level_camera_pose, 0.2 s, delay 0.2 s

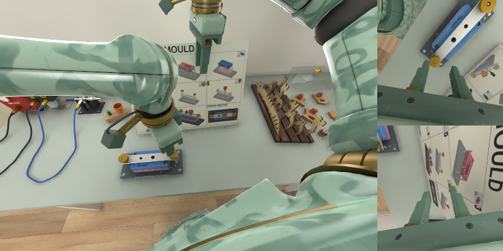R 37 193 362, 0 100 -1, -23 1 97, 36. L -61 304 159, -1 100 0, -54 0 84, 38. Base. Camera 430, 0 81 59, 100 0 0
R509548341500600499477501597036 L485576290499600500446500584038 B500500500

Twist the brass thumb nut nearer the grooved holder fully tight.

R509548341500600500477500597036 L488579289500600500442500582038
